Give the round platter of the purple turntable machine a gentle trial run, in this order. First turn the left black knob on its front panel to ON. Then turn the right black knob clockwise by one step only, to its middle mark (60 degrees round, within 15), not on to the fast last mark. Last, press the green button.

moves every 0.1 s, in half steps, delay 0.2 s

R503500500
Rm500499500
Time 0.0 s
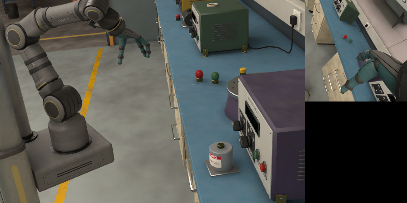C525 R474606567500600500585500553080t513490603i518589604m503590605e385581580

Ri498500500m500484499
Ri496500500m500463488
Ri496500500m501453468
Ri497500500m502465463
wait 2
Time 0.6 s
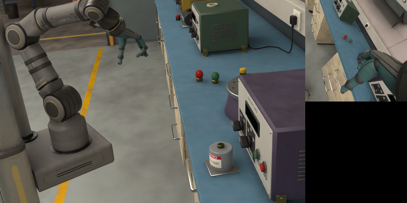C525 R474606567500600500585500553062t513490603i514589604m504541577e385581580

Rm500499494
Rm500500496
R509504494496496499500t500506501i500495501m500500497
R520512483490490499500t500511501i500489501
R535520470480480497500t500512501i500487501
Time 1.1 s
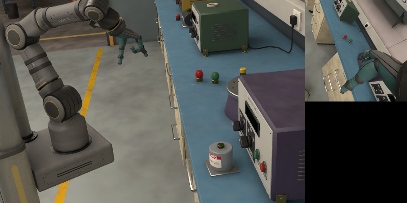C525 R474606567500600500585500553060t513490603i513588604m505536563e385581580

R548528461473474496500t500512500i500487500
R555534454466468494500t500512500i500487500
R558536451465466493500t500512500i500488500
R560536452465466493500t500512500i500488500
R560536452465466493500t500510500i500489500
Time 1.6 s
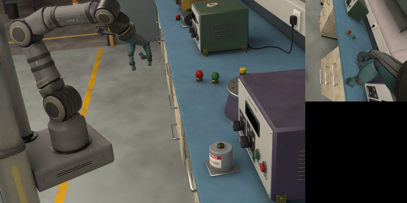C525 R482611559504599484575508566031t513508605i513568605m505536563e390578575

R560536452465466493500t500508500i500495500
R560536452465466493500i500498500
R561536451465466493500t501508498i501489497m500500499
R562536452465466493500t500501500i500497500m500501500
R561536454465466493500t500505499i500496499
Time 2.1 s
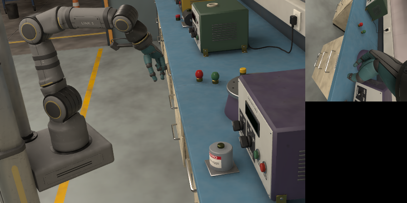C525 R496620547517590460555525579011t513522604i513555605m505536562e402574568

R562536455465466493500t501517495i502487495m500500498
R562536455463466491500t500503500i500498500m500499500
R564536454463466491500t501508498i501493498m500500498
R564534454465466493500t499491502i498510503m500500501
R565534455465466493500t499492502
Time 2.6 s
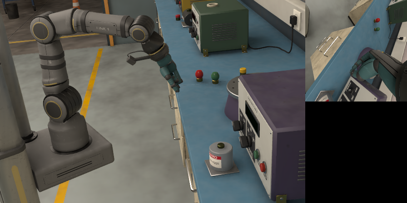C525 R510627536534576444536544582000t514531603i514546603m505536561e413574563

R564534456465466493500t499492502
R565534458465466493500
R565532458465466493500
R568532458465466493500
R562530463468470493500
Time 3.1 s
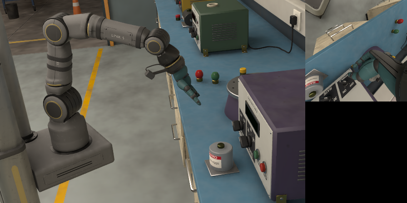C525 R524634526552558438519563575009t513524604i513554605m505537562e424575558

R554524469473474493500
R537516480482482496500
hold
hold
hold
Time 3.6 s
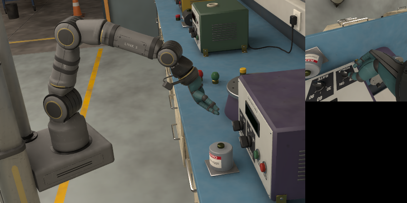C525 R535638520565545439509576565009t513523604i513554605m505537562e432578555

R504502499
R520514489499500499500
R540526480
R552534473e551526469
R555532473
R544522479
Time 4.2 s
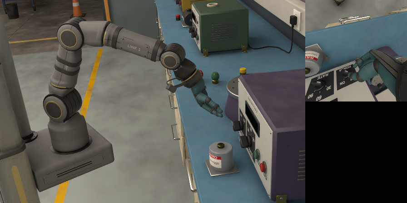C525 R539641518565544438509576564009t513523604i513554605m505537562e437580552

R531512486
R518500490
R509492492501500499500
R503488489514500500500
R501488487525500500500
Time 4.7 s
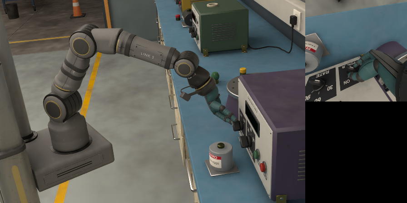C525 R546644514565544438509576564009t513523604i513554605m505537562e443584549

R501488484535500502500
R501490484540500500500
R503490483541500502500i500495499
R501490482541500502500i501493499
R503490480540500500500i501491499
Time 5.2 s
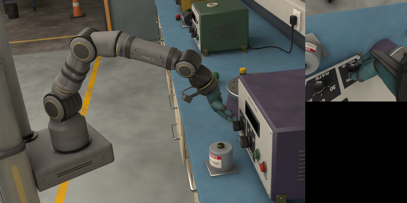C525 R546643512565557449508561579013t513523604i512561606m505537562e444587542

R502492479541500499500i501488498
R502494479541500499500i500486498
R502496476541500499500i500483497
R502500476540502500500i501483496
R502504476541502502500i502483496
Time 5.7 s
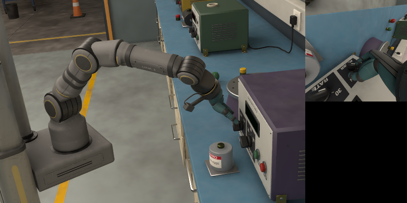C525 R546642510565570468507535593013t513523604i512562606m505537562e447594533

R502508479541502502500i502484496
R499508479538500502500i502485496
R497504486527500502500
R493498493i502486496
R484488499494502500500
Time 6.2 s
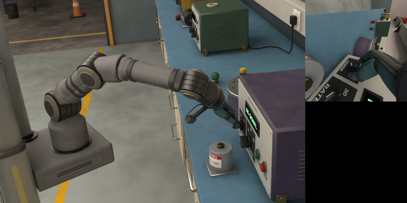C525 R547643508564576490507507600010t513523604i512556605m505536562e450603525

R475482500480502500500
R477486500480502500500
Ri501495498
Ri499508503
R499498501i498511503
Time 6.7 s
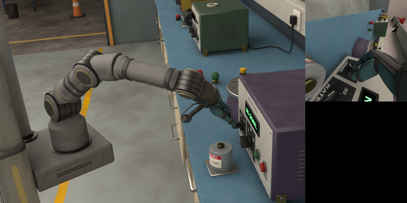C525 R543640507564575486508512599004t513523604i514543602m505536562e446597528

hold
Ri499505501
R499494499492500500500
R493488490476498501500
R489484483462498501500
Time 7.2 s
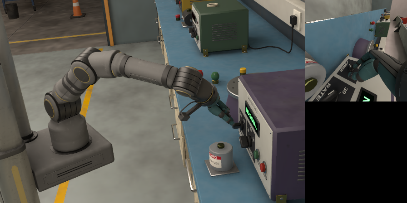C525 R543640507564575485508512599009t513524604i513554605m505537562e445596528

R489488477455498500500
R494496475452500497500
R500504472452500497500
R504510470452500497500
R507516470452500500500
